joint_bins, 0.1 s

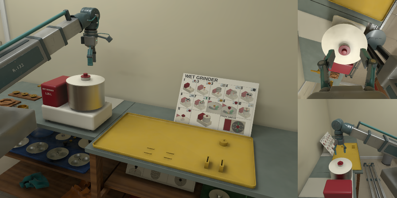R joints -67 111 89 89 0 -111 59, 277 550 351, 0 1 -100, 14 -99 -1, 65. Torso joints 637. Base. Camera 722 -640 654, -11 92 -37, 99 14 5

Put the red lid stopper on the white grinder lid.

134 129 130 130 128 127 123 255 128 128 128 128
